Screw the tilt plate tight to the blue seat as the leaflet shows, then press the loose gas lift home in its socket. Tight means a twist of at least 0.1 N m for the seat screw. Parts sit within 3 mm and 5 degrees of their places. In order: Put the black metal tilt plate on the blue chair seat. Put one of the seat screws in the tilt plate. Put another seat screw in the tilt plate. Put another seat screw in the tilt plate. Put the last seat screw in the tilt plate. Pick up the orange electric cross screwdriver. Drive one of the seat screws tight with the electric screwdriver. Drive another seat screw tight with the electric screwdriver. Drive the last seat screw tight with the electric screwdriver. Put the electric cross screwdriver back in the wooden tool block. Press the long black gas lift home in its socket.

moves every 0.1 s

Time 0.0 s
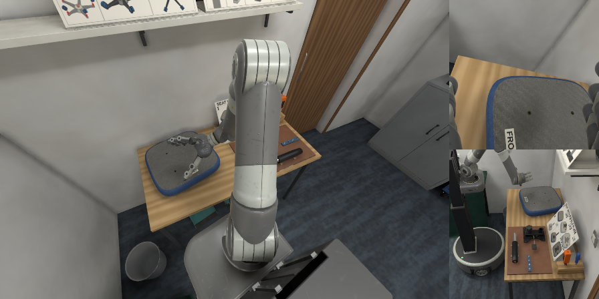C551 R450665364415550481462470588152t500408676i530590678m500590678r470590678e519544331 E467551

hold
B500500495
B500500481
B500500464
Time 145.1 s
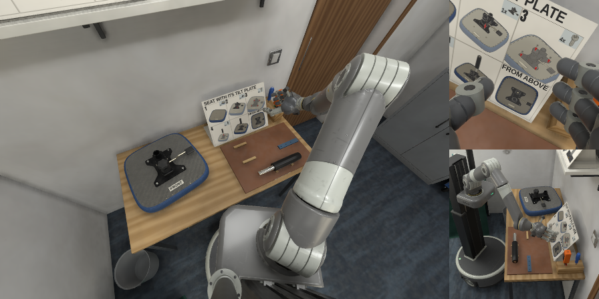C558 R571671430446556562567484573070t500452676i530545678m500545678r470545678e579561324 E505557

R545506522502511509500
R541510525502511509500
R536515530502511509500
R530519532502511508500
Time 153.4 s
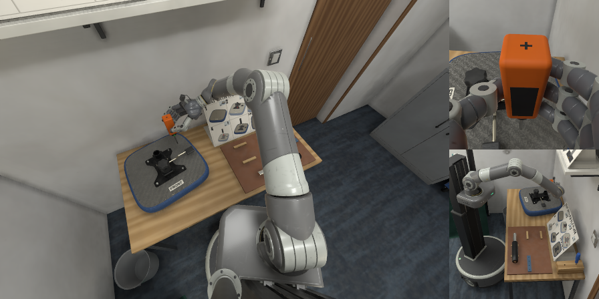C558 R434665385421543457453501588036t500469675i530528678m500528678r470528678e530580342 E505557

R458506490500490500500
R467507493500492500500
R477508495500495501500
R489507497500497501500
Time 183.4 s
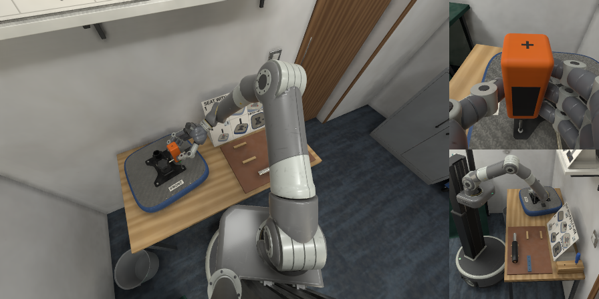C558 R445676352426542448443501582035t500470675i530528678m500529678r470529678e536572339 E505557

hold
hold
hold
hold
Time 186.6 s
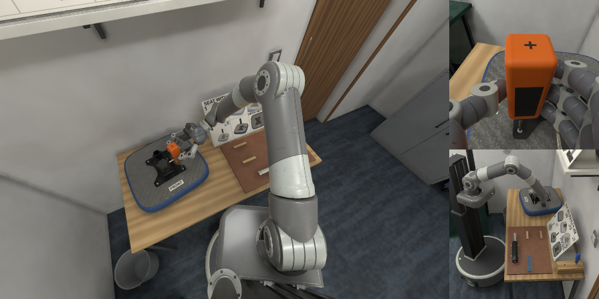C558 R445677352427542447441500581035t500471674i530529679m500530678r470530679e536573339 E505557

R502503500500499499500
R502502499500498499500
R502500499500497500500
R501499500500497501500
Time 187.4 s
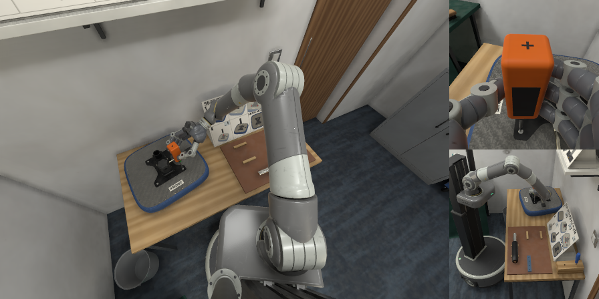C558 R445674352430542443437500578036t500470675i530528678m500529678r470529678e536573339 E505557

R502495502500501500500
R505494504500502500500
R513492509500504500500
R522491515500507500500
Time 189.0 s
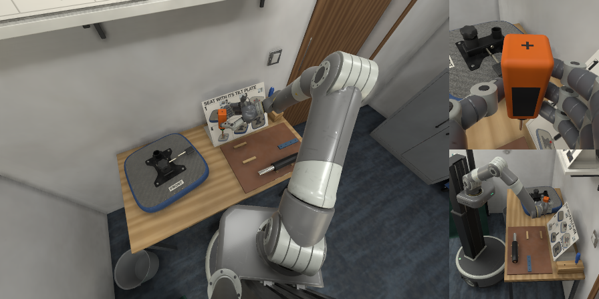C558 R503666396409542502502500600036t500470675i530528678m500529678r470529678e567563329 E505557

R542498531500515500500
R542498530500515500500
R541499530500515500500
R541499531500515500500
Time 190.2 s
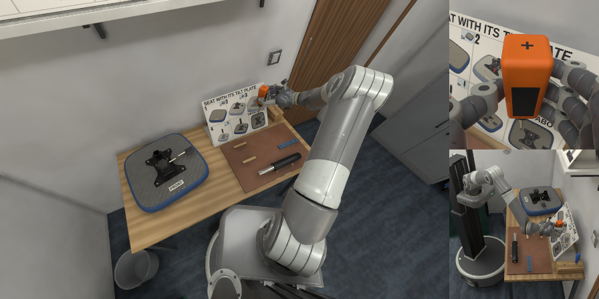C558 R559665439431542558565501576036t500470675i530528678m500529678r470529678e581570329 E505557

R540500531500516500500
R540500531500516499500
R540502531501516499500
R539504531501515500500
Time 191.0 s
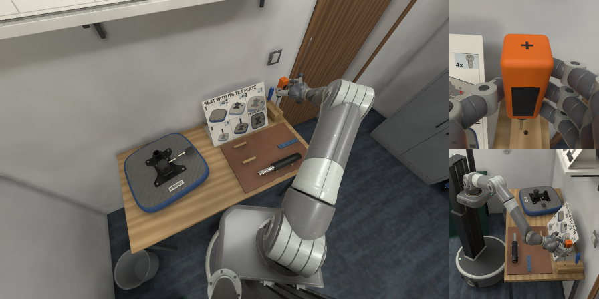C558 R591671464459542581589501545036t500470675i530528678m500529678r470529678e584584335 E505557

R509509507
R502506502
hold
R499500500500501500500
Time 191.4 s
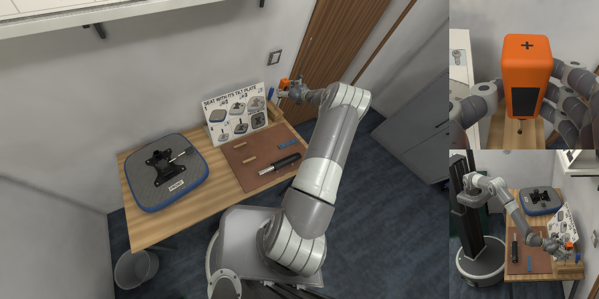C558 R593674465461542582591500543036t500470675i530528678m500529678r470529678e585587336 E505557

hold
hold
R499501500
R499503500
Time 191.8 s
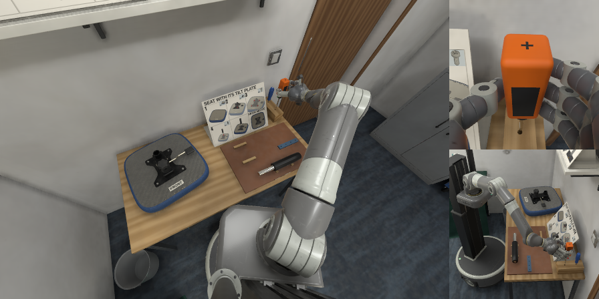C558 R593674465462543582591500542036t500470675i530528678m500529678r470529678e585587336 E505557

R499506500500499500500
R499508500
R500510500
R500511500
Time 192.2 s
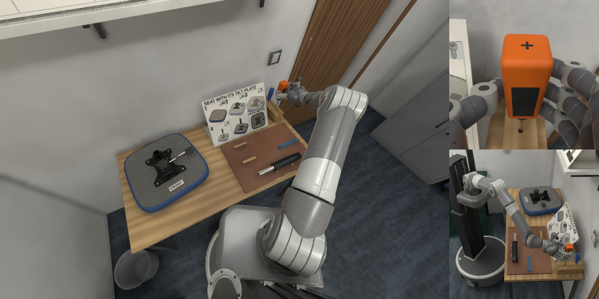C558 R592679466461543582590500543036t500470675i530528678m500529678r470529678e585590337 E505557

R500514499
R500517499
R500520499
R500521500
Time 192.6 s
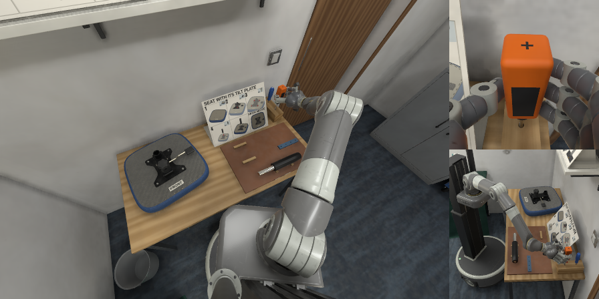C558 R592687465461543582590500543036t500470675i530528678m500529678r470529678e586596338 E505557

R500519500
R500516499
R500511499
R500505500
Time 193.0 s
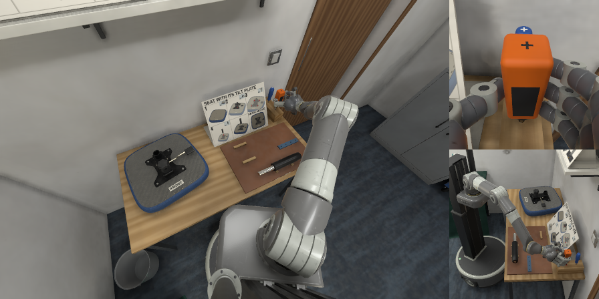C558 R592694465461543582590500543036t500470675i530528678m500528678r470529678e587601339 E505557

hold
R500500499
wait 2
R500499500t500521493i500488497m500488497r500487497
Rt500507498i500496499m500496499r500495499
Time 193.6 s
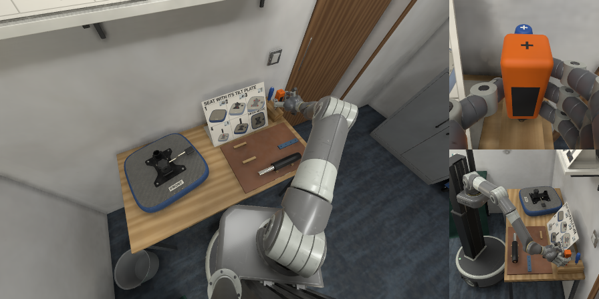C558 R592694465461543582590500543036t500469675i530528678m500529678r470529678e588602339 E505557

Rt500499500i500501500m500501500r500501500
Rt500498500i500502500m500502500r500502500
Rt500497500i500503500m500503500r500503500
Rt500497500i500504500m500504500r500504500
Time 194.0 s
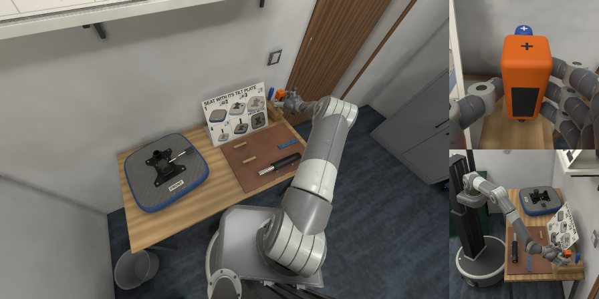C558 R592694466461542582590500543042t500466675i530531678m500531678r470532678e588602339 E505557

Rt500489500i500511500m500510500r500510500
Rt500491500
Rm500507500
hold
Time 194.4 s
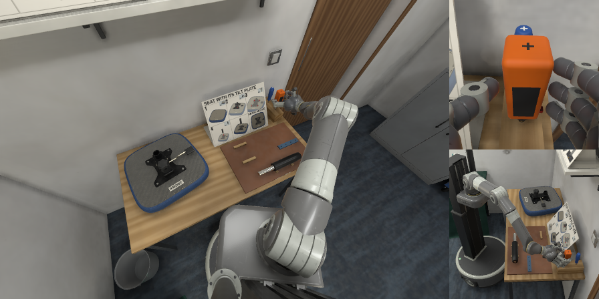C558 R592694466461542582590500543060t500457675i530541678m500541678r470541678e588602339 E505557

hold
hold
R501499497t500495501i500504500m500504500r500504500
R503497493t500493501i500507500m500507500r500507500
R507493487
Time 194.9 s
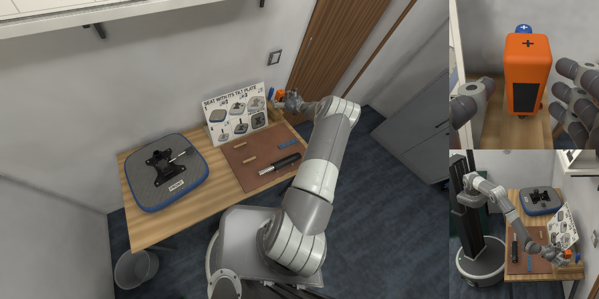C558 R593693463461543582590500543069t500453676i530545678m500545678r470545678e588600338 E505557

R508490481
R508489477498501501500
R507491474495503502500
R503494473492505503500
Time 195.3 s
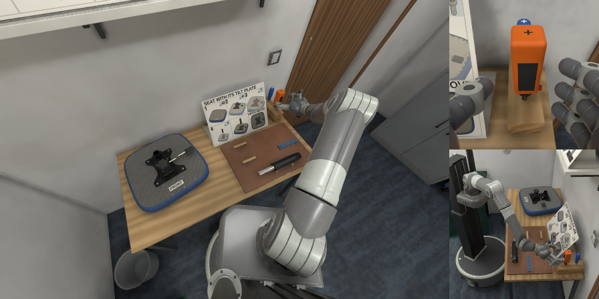C558 R597689453464546581592504539073t500451676i530548678m500548678r470548678e590590334 E505557

R500498473490507504500e489470493
R498501472487509505500
R496502473485510505500
R497502473485510505500
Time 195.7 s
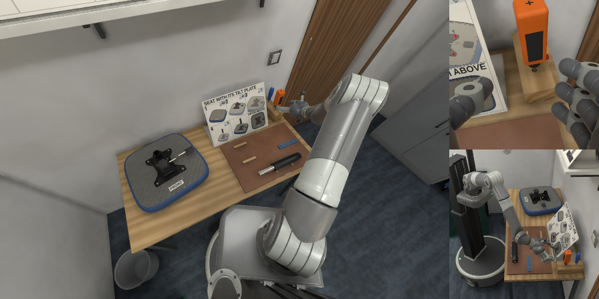C558 R596689440471558576596517523074t500451676i530548678m500548678r470548678e585577331 E505557

R496502473485510505500
R496503473485511505500
R496503473485511505500
R496503473485511505500
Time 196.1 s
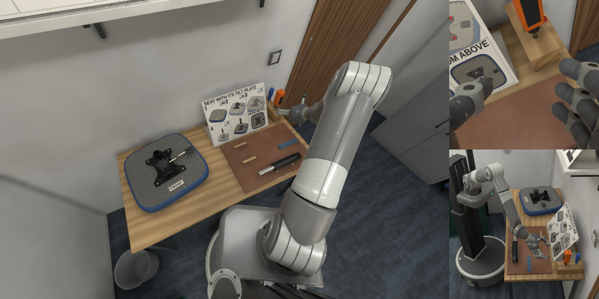C558 R595691428478572566596528502074t500451676i530548678m500548678r470548678e578567328 E505557

R497503473484510505500
R497503473484510505500
R497503473485511505500
R497503473485511505500
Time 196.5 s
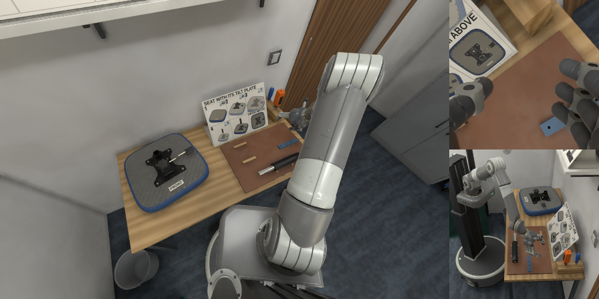C558 R593693415481583552592534480074t500451676i530548678m500548678r470548678e569561327 E505557

R496503473484510505500
R497503474484510504500
R497503474485511504500
R497503474485511505500
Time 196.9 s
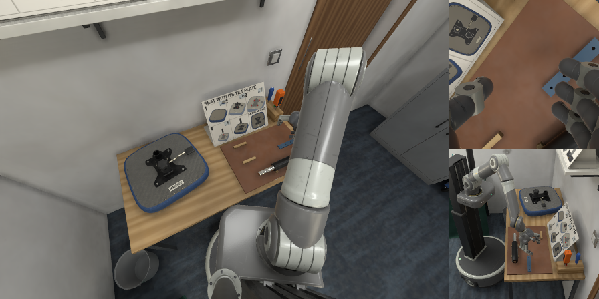C558 R592694403482592536584533458074t500451676i530548678m500548678r470548678e560559328 E505557

R497504474484510505500
R497504474484510505500
R497504474485511505500
R498504473485511505500
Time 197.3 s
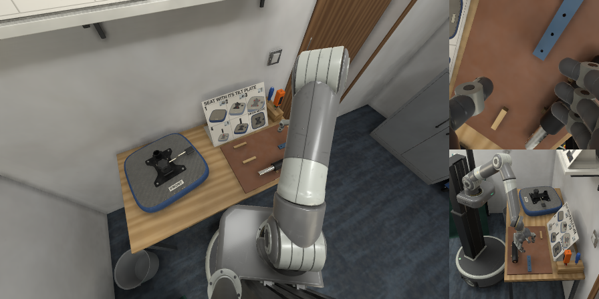C558 R591695391479596518573528437074t500451676i530548678m500548678r470548678e554560330 E505557

R498504473485510505500
R497504474484510506500
R498504474484510506500
R498504474485510505500
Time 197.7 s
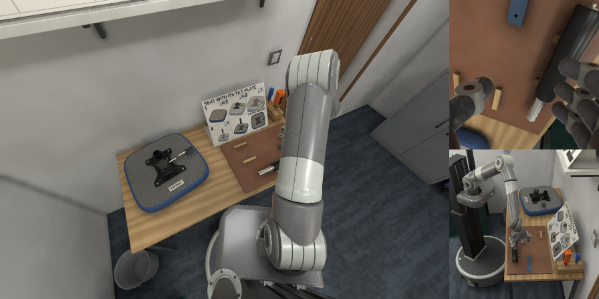C558 R590697378472596500560518422074t500451676i530548678m500548678r470548678e552563333 E505557

R498504473485510505500
R498506474485510505500
R499508478487509504500
R499511482489507504500
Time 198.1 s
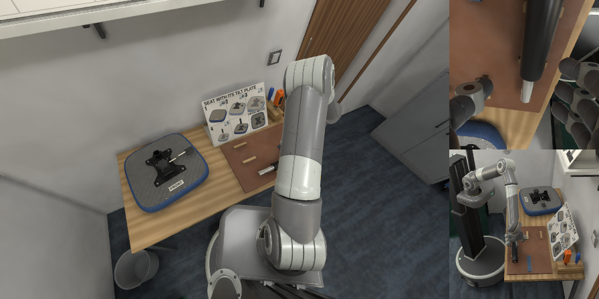C558 R588700367464592486546504412074t500451676i530548678m500548678r470548678e553568336 E505557

R499511487492505503500
R500510493496503501500
R500508498
R499505499
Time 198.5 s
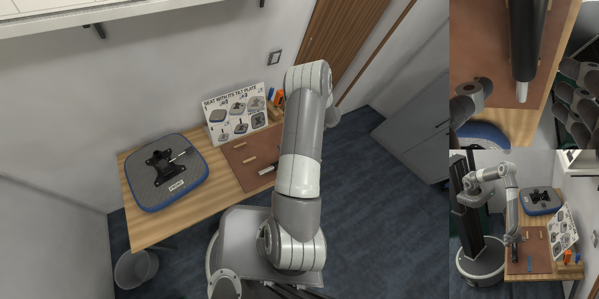C558 R588704364462591482543500410074t500451676i530548678m500548678r470548678e554572339 E505557

hold
hold
hold
R500505501
R500511501
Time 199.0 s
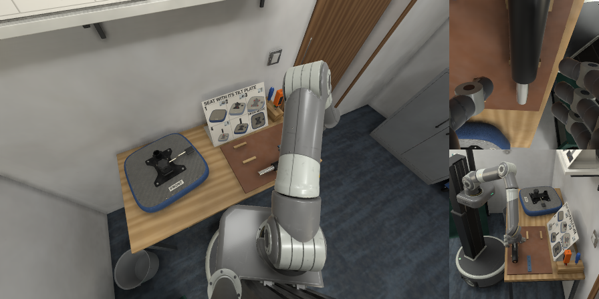C558 R588706365462591482543500410074t500451676i530548678m500548678r470548678e554573339 E505557

R500518500499500501500
R500524500t500504500i500496500m500496500r500496500
R500528501t500507499
R500528501t500503500i500497500m500497500r500497500
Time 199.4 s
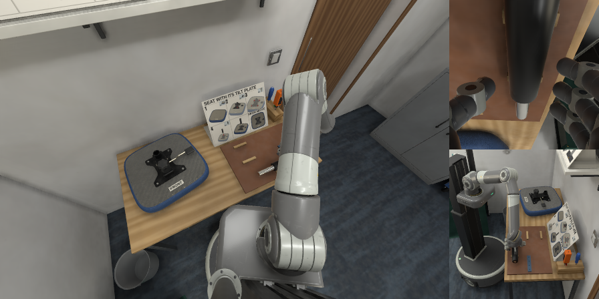C558 R588717365461590481543500410067t500454676i530545678m500545678r470545678e557581342 E505557

R500523500t500509499i500495500m500495500r500495500
R500517500t500499500i500499500m500499500r500499500
R500510499
R500506499
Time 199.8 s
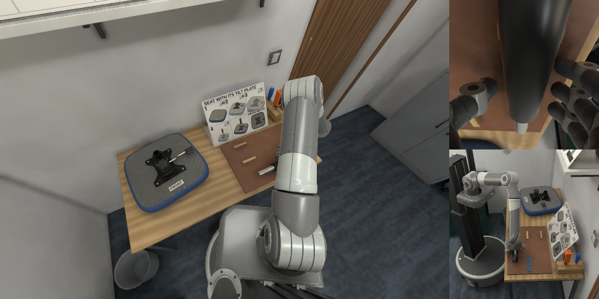C558 R588723365461590481543500410064t500456676i530543678m500543678r470543678e558587345 E505557

Rt500498500
hold
R500501500500499500500
Rt500504500i500496500m500496500r500496500
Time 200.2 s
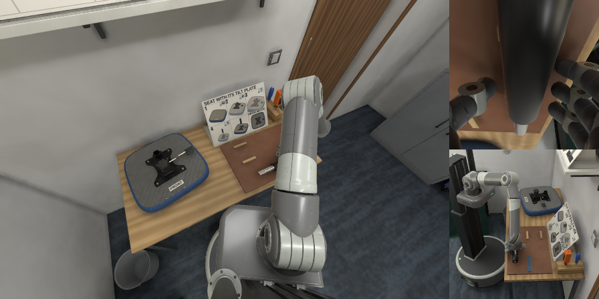C558 R588724365462590481544500410065t500455676i530543678m500543678r470543678e558587345 E505557

Rt500505500i500495500m500495500r500495500
Rm500495500r500495500
Rt500505500i500495500m500495500r500495500
Rt500505500i500495500m500495500r500495500
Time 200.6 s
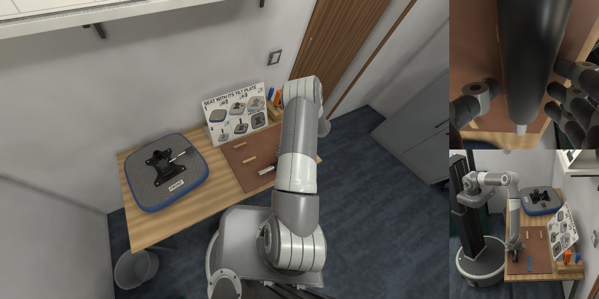C558 R588724365462591481544499410054t500460676i530541678m500537678r470538678e558587345 E505557

Rt500505500i500495500m500495500r500495500
Rt500505500i500495500m500495500r500495500
Rt500505500i500495500m500495500r500495500
Rt500505500i500494500m500500499r500495500
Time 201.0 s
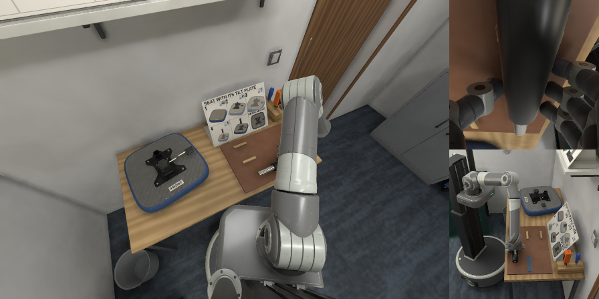C558 R588724365462591481544499410046t500465676i530537678m500534678r470532678e558587345 E505557

Rt500501500m500501500r500495500
Ri500494500r500495500
Ri500494500r500500499
Ri500494500
Ri500494500
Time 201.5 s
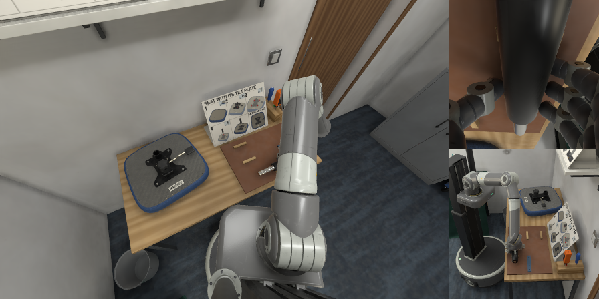C558 R588723365462591481544499410047t500465676i530532679m500535678r470531678e558587345 E505557

Rt500511497i500494498m500494499r500493499
Rt500522493i500489496m500488497r500487497
Rt500531489i500484495m500484496r500483496
Rt500529489
Ri500483496m500484496r500483496
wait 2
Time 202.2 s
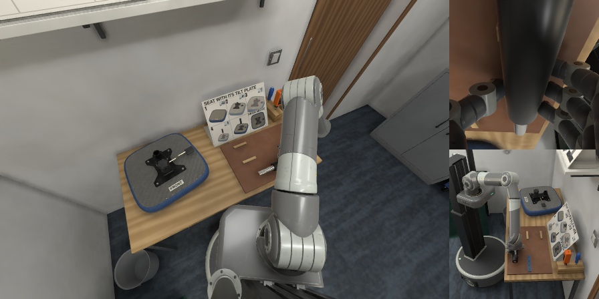C558 R588724365462590481544499410042t500468675i530531678m500533678r470529678e558587345 E505557

R500496500
R499492500
R498483501502500500500
R496476501502499500500
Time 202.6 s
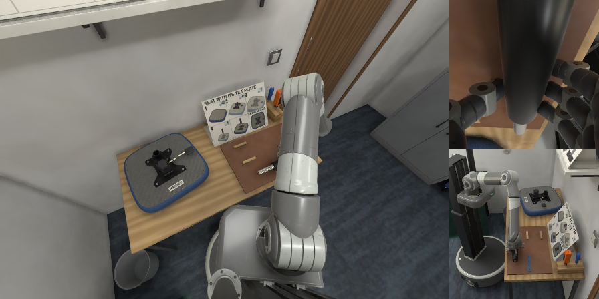C558 R587719365462591482544501410042t500468675i530531678m500533678r470529678e557584344 E505557

R489471502504496500500
R479472503507493501500
R469476504510491501500
R462480504512489501500
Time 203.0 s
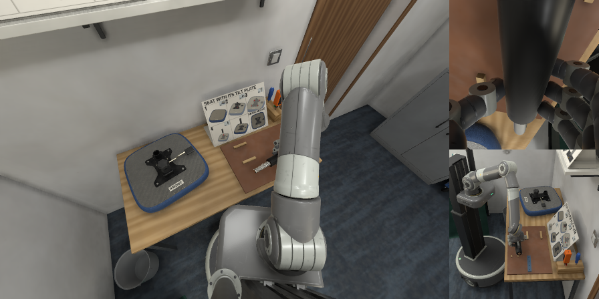C558 R576710366462592489554512417042t500468675i530531678m500533678r470529678e552572338 E505557

R459481505512488502500e481472484
R458481505512487502500e483474483
R458482506513487502500
R458482505514488502500
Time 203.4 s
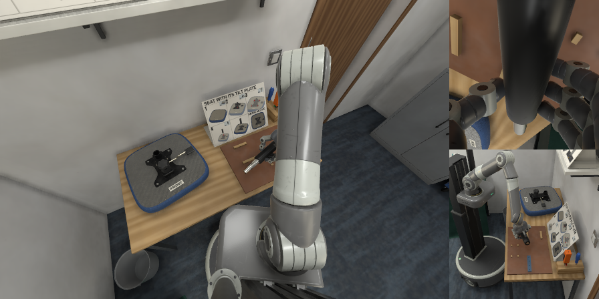C558 R558703369461592500568529433042t500468675i530531678m500533678r470529678e544560330 E505557

R458481505514488502500
R459481505513487502500
R459482505513487502500
R459482505513488502500
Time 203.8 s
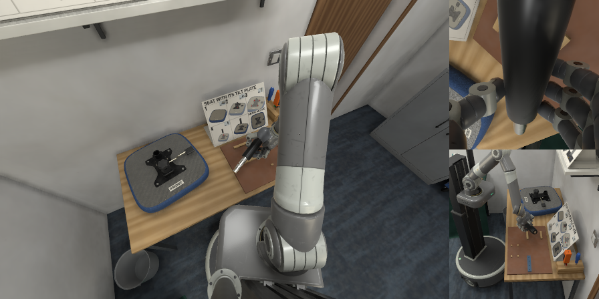C558 R539696372458590510579542455042t500468675i530531678m500533678r470529678e541550322 E505557

R459482505513488502500
R459482505514488502500
R458482504514488502500
R459482503513487502500i500483495r500482494
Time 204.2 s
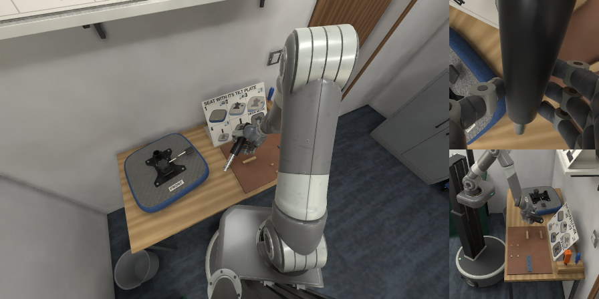C558 R520689374453586520584551480042t500468675i530532678m500533678r470529678e539544315 E505557

R459482501513487502500
R459482501514488502500
R459482500514488502500
R458482499513487502500
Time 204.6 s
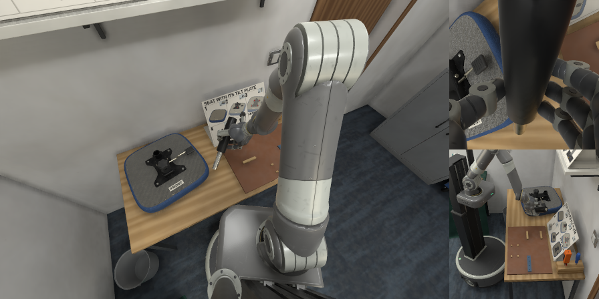C558 R501682375446580527584554508042t500468675i530532678m500533678r470529678e538540310 E505557

R458483499513487503500
R458482500514487503500
R459482499514488502500
R459482499513488502500
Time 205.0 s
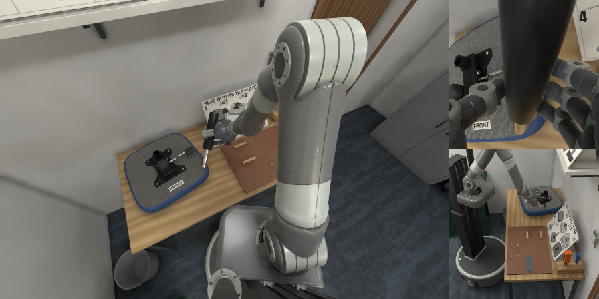C558 R482675375438572531578552535042t500468675i530532678m500533678r470529678e534539307 E505557

R459483499513487502500
R459483500514487503500
R459482500514488503500
R459482500513488502500
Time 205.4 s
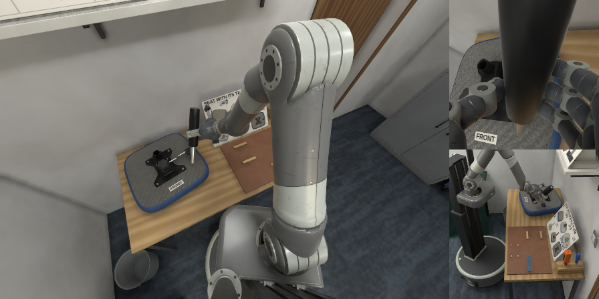C558 R463668375430564533568544559042t500468675i530531678m500533678r470529678e530539306 E505557

R459482499513487502500
R458483499514487503500
R459483500514488503500
R459483500513488502500
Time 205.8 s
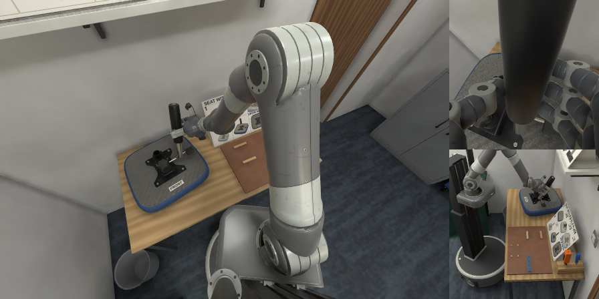C558 R444662375422555530553531579042t500468675i530531678m500533678r470529678e525541307 E505557

R459482498513487502500
R461483496514487502500
R462483492514488502500
R462483487513488503500
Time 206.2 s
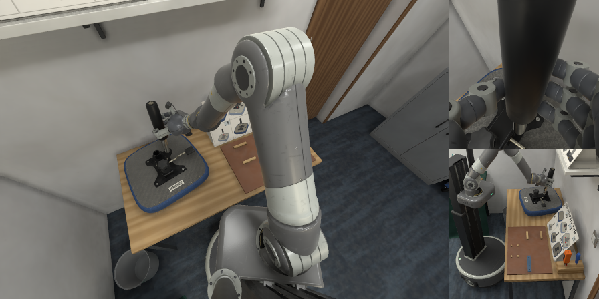C558 R426655373416548525535515592042t500468675i530531678m500533678r470529678e520543308 E505557

R465486483512489503500t500527491
R470490484511490502500
R478495487509492501500
R485498491506494501500
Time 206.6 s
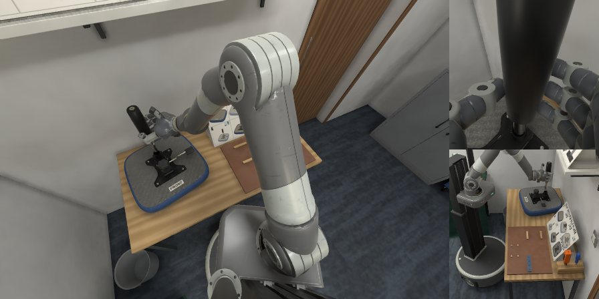C558 R413652367412543519522501598042t500467675i530531678m500533678r470529678e515544308 E505557

R494501495503497501500
R499502498
R501501499
hold
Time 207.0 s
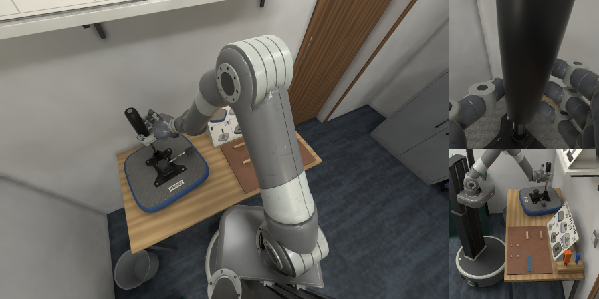C558 R412654366411542518520499598042t500467676i530531678m500533678r470528678e514546309 E505557

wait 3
R502497499
R502496499
hold
hold
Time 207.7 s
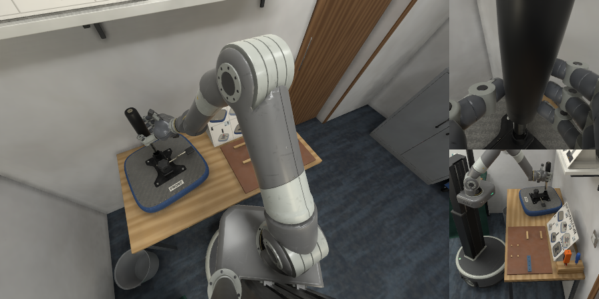C558 R412653366411542518520499598042t500467676i530531678m500533678r470528678e514545309 E505557

hold
R501500499
R501503499
R501506499501500500500
R501507500
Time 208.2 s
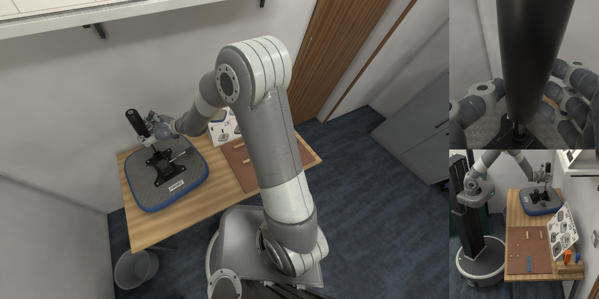C558 R412656366411542519520499598042t500467676i530531678m500533678r470528678e513546310 E505557

R502508499
R502509500
R501510500
R501510499
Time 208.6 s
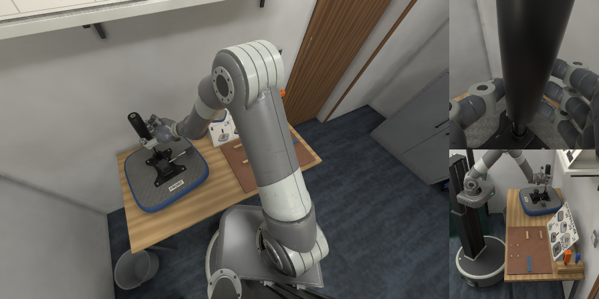C558 R412661366411542519520499598042t500467676i530531678m500533678r470528678e511549313 E505557

R501511499
R501512500
R502512500
R502509500
